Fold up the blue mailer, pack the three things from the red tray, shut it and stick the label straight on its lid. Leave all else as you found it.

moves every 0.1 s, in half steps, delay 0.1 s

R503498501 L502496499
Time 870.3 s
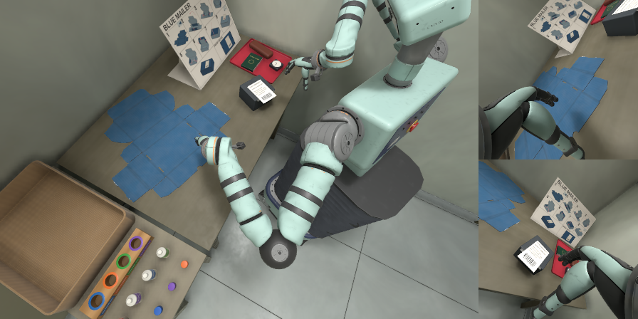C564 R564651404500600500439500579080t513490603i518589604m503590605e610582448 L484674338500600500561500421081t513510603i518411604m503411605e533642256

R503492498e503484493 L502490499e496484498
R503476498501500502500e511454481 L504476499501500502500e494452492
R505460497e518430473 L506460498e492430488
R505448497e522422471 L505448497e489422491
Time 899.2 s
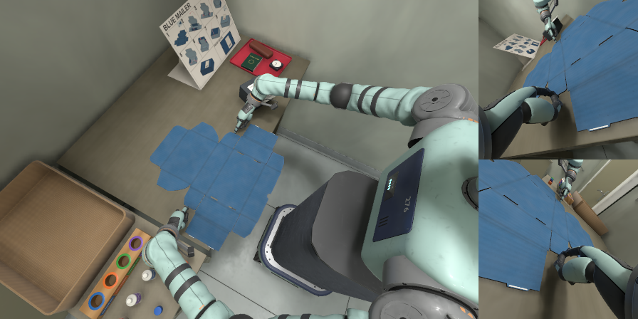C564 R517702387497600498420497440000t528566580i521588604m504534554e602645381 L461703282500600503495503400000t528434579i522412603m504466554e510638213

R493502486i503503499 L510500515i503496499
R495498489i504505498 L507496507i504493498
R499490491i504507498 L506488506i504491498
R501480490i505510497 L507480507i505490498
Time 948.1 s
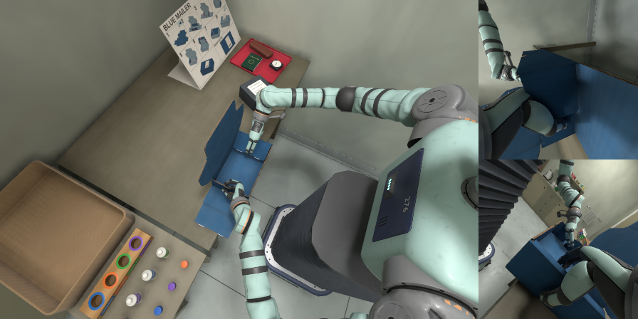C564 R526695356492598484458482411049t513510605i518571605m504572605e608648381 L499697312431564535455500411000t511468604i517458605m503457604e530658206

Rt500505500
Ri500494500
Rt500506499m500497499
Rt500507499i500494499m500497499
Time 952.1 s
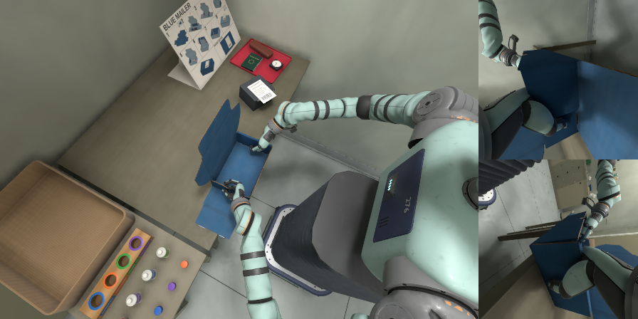C564 R528699359453586522457499410004t512531603i517547604m504548603e628655378 L499696311430562536455500411000t511468604i517458605m501458604e531658205

R502526503t503517493m500496499
R502528503i500489495
Rt504518493
R501526504
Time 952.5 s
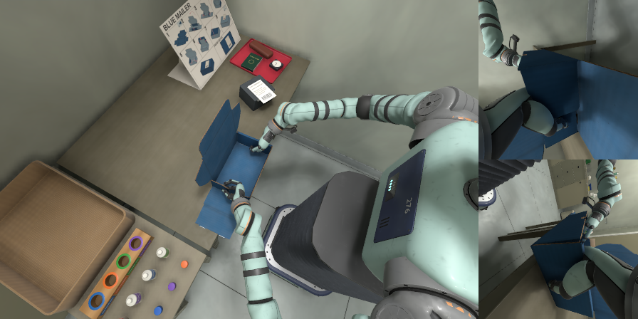C564 R528699359454586522457500410004t510531603i517547604m503548603e628655378 L499696311430562536455500411000t511468604i517458605m501458604e531658205

hold
hold
hold
hold
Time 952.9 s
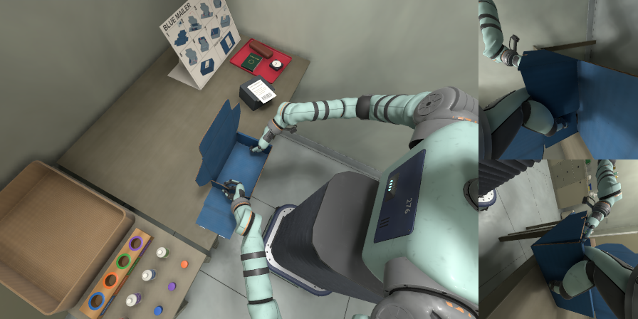C564 R528699359454586522457500410004t510531603i517547604m503548603e628655378 L499696311430562536455500411000t511468604i517458605m501458604e531658205

L498500504
L496500505
Lt504468481
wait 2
Le508506502
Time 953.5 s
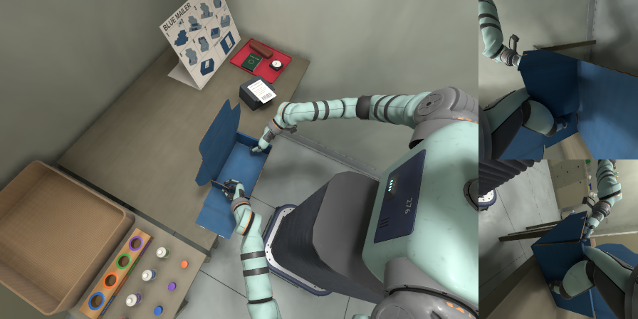C564 R528699359454586522457500410004t510531603i517547604m503548603e628655378 L499696311430562536455500411000t511467604i517458605m501458604e531658205

L498498504e529520504
Le551534512
Le562538517
Le568538522
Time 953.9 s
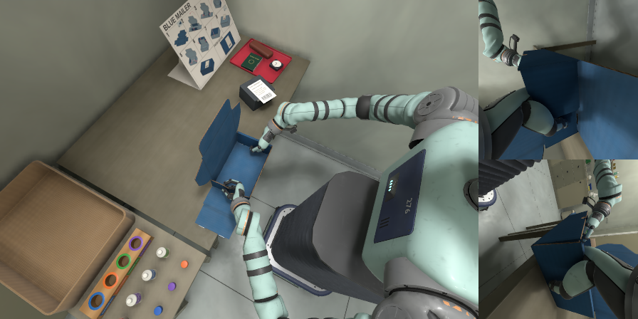C564 R528699359454586522457500410004t510531603i517547604m503548603e628655378 L499696312430562536455500411000t511467604i517458605m501458604e540664208

Le562530524
hold
hold
R498500501500500500500
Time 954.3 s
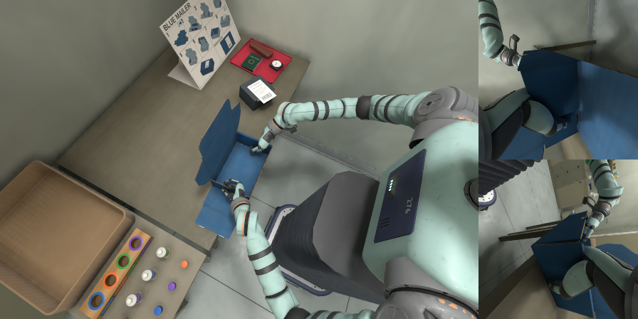C564 R528699359454586522457500410004t510531603i517547604m503548603e628655378 L499696312430562536455500411000t511467604i517458605m501458604e548668211

hold
hold
L502498499
hold
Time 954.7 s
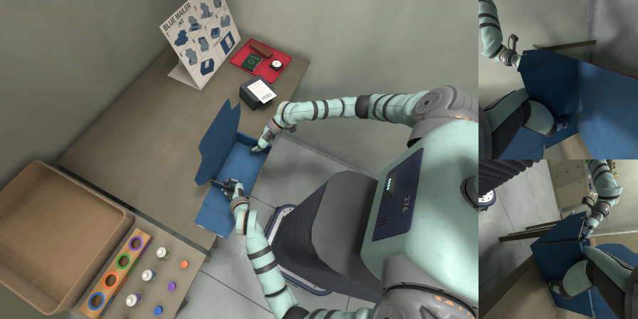C564 R528699359454586522456500410004t511531603i517547604m504548604e628654378 L498696312430562535455500411000t511467604i517458605m501458604e548668211

R502496499500500500500
hold
hold
hold
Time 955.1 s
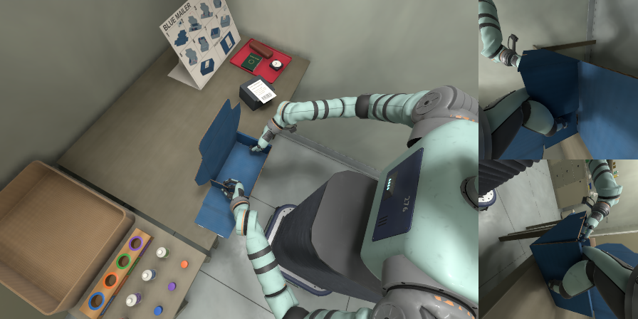C564 R528699359455586522456500410004t511531603i517547604m504548604e628654378 L498696312430562535455500411000t511467604i517458605m501458604e548668211

Rt502516494i500489496 Lt503469483i497523487
Rt501508497i500495498m500498499 L502508499t501484494i499512495m502504498
Rt500499500i499500500m500501500 L502514499t501500500i499500500m500499500
Ri499501500 L501512497t500501500i500499500
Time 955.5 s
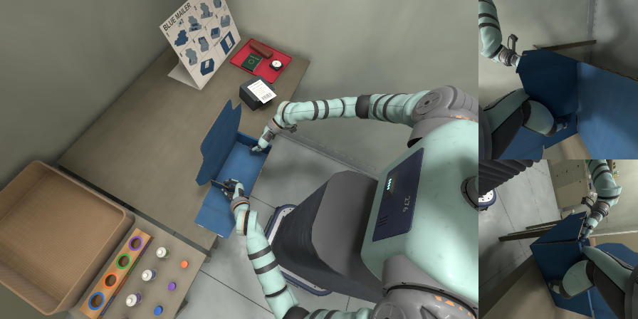C564 R528699359455586522456500410006t511530603i518548605m503549604e628654378 L499696312430562536455500411000t511469604i518458606m502457604e548668211

Rt500499500i500501500m500502500 Lt500501499i500498500m499498500
Rt500498500i500502500m500502500 Lt500501499i500498500m499498500
Rt500497500i500503500m500504500 L502504496t501499499i500498500m500499500
R504488499501498502500t501493501i500508500m500506501 L515480490t501504500i500490500m499494500
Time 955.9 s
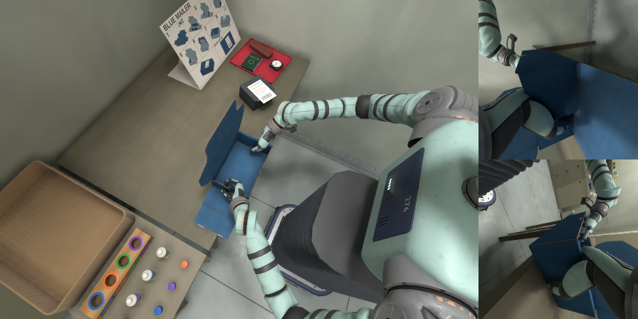C564 R528699359455586522456500410011t511527603i517551605m503551604e628654378 L499697312431563535455500411003t510472604i517458605m501455604e548668211

R507474500t501496501i500505500m500504501 L528452484t502510500i500481499m500488501
R509454499t501497501m500503501 L539432472t502516500i500478498m500483501
R507438496 L543426457t501518500i500480499m501483501e532504465
R498432489497502495500t501499500i500501500 L541442435t500518500i500483500m502481500
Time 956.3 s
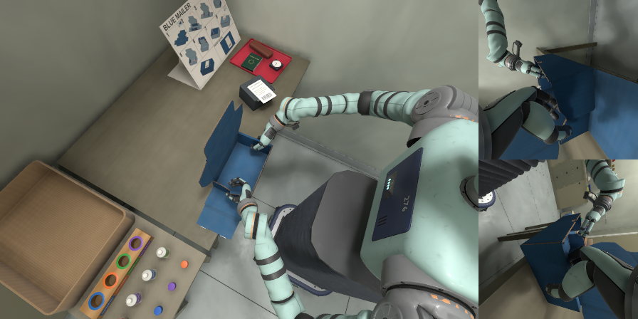C564 R529688359454586522457500410020t512523604i517556605m503556605e629651382 L508683304430562535455500411040t513488604i518434605m501437605e553669205

R486436483492504488500 L536464416502498499500t500518501i500484501m502481501
R473456470488508479500 L528482412505496489500t500517500i500483501m502481500
R466478460485510474500 L522494421507494478500t500514499i500488500m501483500
R465488458483512471500 L516506437507490471500i500491498
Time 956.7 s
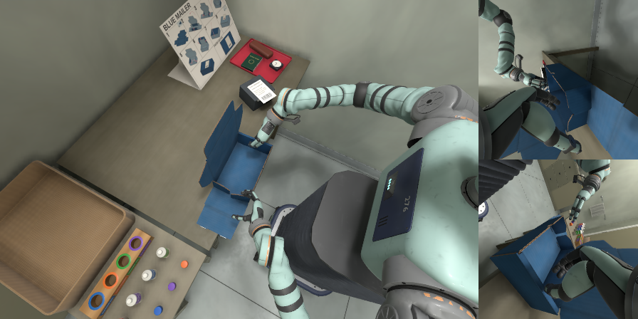C564 R525681353468593517452499412021t513522604i517556605m503556605e617646385 L513680288434566535458506410079t512507604i518415606m503416606e560664187

R466490460483512471500 L511512452509488467500
R466492460481512472500 L509516460512488468500e518482466
R466498460482512473500 L510516465511488469500e518482469
R470526465484510477500 L509516463509490467500e511480469
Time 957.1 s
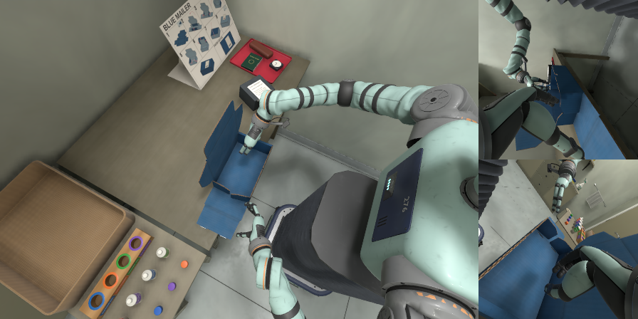C564 R517680344491599505444499417021t513522604i517557605m503556605e602643382 L516684279449578536470522407081t512510603i518415606m503411605e564660178

R477554472488508482500 L507516464509490467500e507478467
R489570483493504490500 L507518464509488467500
R499570496 L510516465509488467500
R504558499 L510516465509488467500
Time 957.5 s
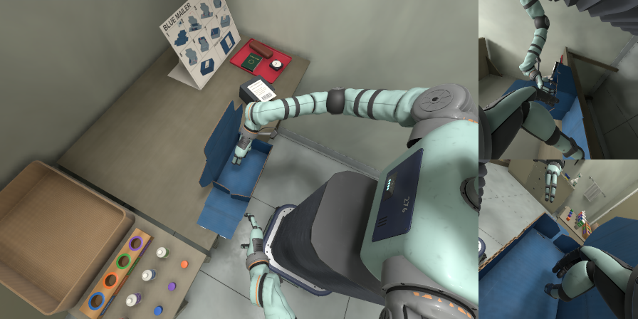C564 R514695340500600499441500419021t513522604i517557605m503556605e597648375 L518688270467586539485536408081t512510603i518415605m503411605e566654171

R503544501 L510518465511488469500
R501532502 L507518464512490468500
R503522501 L506524465512490468500e506484484
Rm500501500 L499542474513488472500e522508504
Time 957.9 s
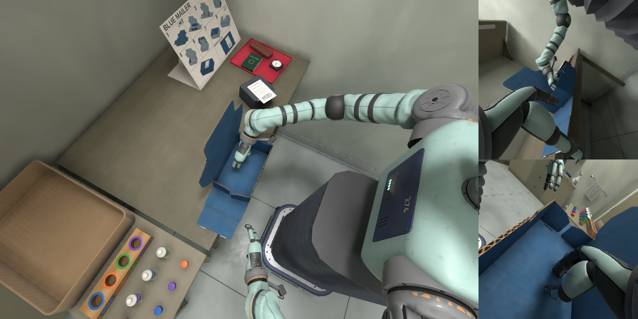C564 R514701339500600500441500420022t513522604i517556605m503556605e597650373 L520693262486588544503545411081t512510603i518415605m503411605e567649165

R503518501t500503500m500499500 L493562486517490479500e533534528
Rt501509498i500496499m500498499 L484578501519492489500
Rt501516496i500492498m500496499 L478582514519492497500
Rt502519495i500490498m500495499 L481570518516494502500
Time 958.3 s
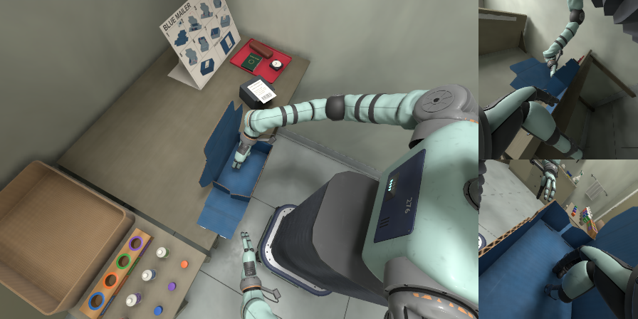C564 R514701340500600501441500420018t513523603i517554604m503554604e596650373 L517710262491582557514557419081t512510603i518415605m503411605e574660177

L486550514511496502500
R501516497t501513497i500497500m500499500 L492526506
Rt500501500i500502501m500503501
Rt499495502i500506502 L500498500
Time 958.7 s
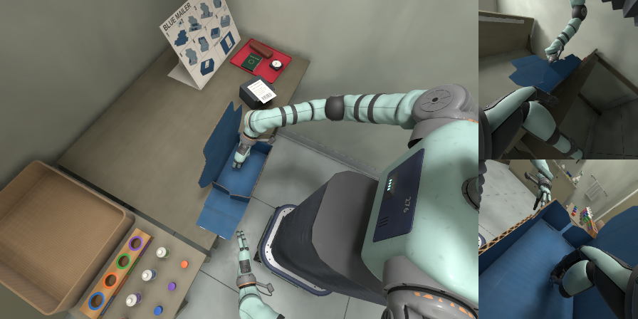C564 R514701339500600500441500419000t514536600i517545602m504548602e597650372 L515717264489579561515562423081t512510603i518415605m503411605e575664184

Rt499493503i500507503m500506503
Rt499490503i501509503m500506503 L497498502
Rt499489504m500506503 L477498508
Rm500506503 L459494515
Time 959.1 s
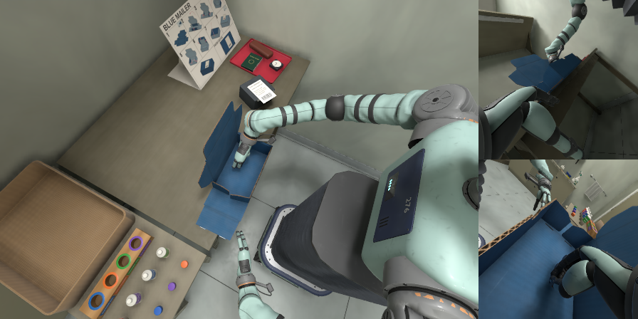C564 R514701339499600499441499420000t514535601i517546602m504550602e597650372 L513717265489579560515561422081t512510603i518415605m503411605e573665185

Rt499489503i500509503 L469476511
Rt499489503m500506502 L483454504
L489442502494504499500
L487434506489512498500
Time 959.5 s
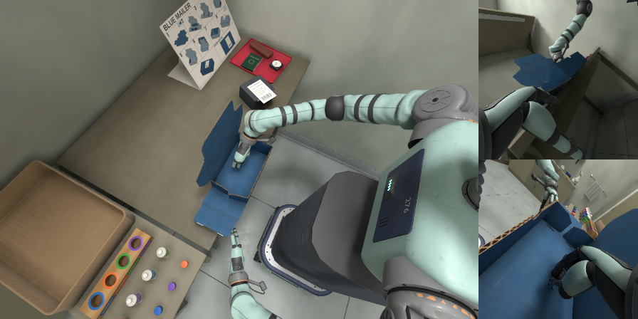C564 R514701339499600499441499420006t513532601i517549603m504553603e597650372 L508707266491581558513559420081t512510603i518415605m504411606e568662181

L481430515484520498500
Ri501507502 L477430523480524499500m498498499e394444467
L477430530480528499500
L476432535480530499500
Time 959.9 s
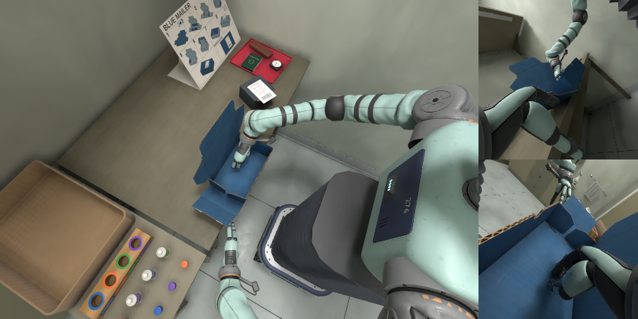C564 R514701339499600499441499420009t512531602i517551603m504554603e597650372 L503693271501588547496547412081t512510603i517415605m503411605e547651175

L478438543483532499500
L481442551487532502500
L482450560491532501500m500499500
L486460565494532502500
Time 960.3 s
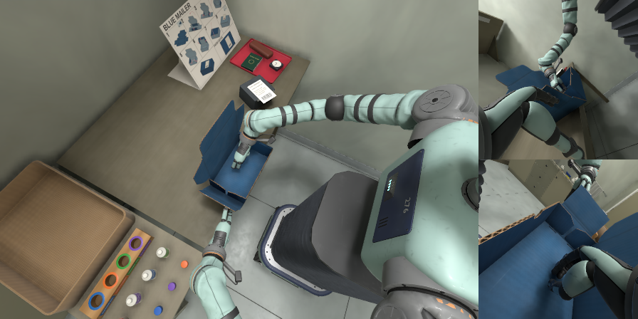C564 R514701339499600499441499420009t512531602i518551603m504554603e597650372 L500683280510592537477539411081t512510603i517415605m503411605e527643184

L491470569497528499500
Rt500492503 L499480570500522500500
L511490567504512499500m501499500
L519500562506504498500t500499500i500497499m501500500
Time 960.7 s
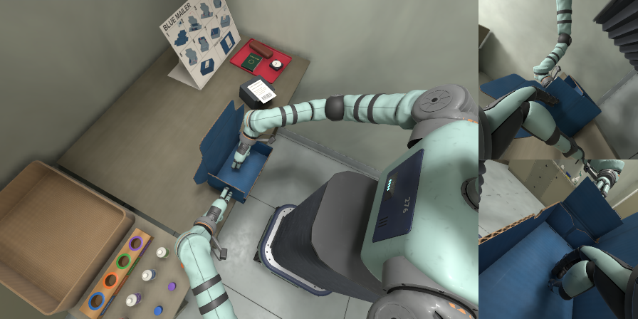C564 R514701339499600499441499420009t512531602i518552603m504554604e597650372 L499679295516592535462539416081t512510603i517415605m503410605e517644199

L521508553506500498500
L522514548505498497500t500496501i500501500m500501500
L520522542503498498500i500501500m499500500
L517526537t500494501m499502500
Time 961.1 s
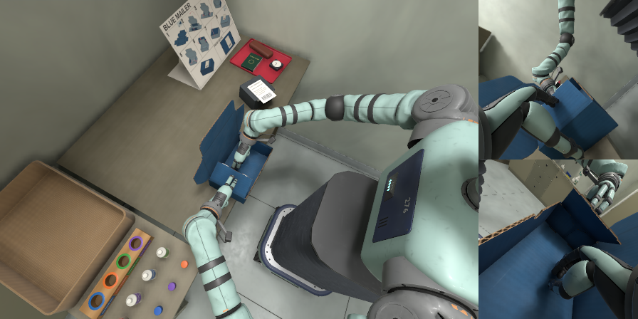C564 R514701339499600500441499420009t512531602i518552603m504554604e597650372 L504682306518590539463543418079t512507604i517417606m504415605e519648207

L514526532498500501500i500500499m500504500
L512524526495500503500t500494500i500502499m500505500
L511524519487500506500t500495500i500504499m500505500
L507524514482500509500t500495500i501504498m500505500
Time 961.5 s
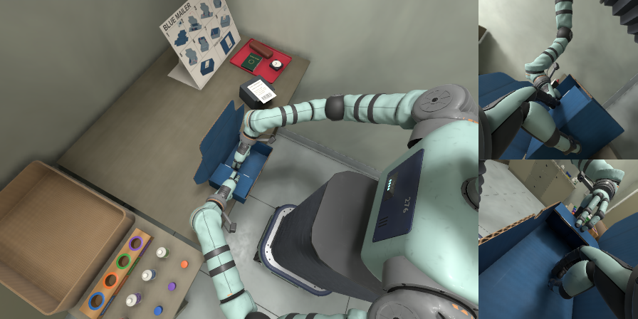C564 R514701339499600500441499420009t512531602i518552603m504554604e597650372 L506688311516592535462539416067t512501604i517422607m503420605e519650213

L504522509481500511500t500495500m500505500
L501520504478498510500t500493500i501491499m500507500
L500522500479500509500t501500500m500510500
L501520497483500507500t501494500i500507500m500502500
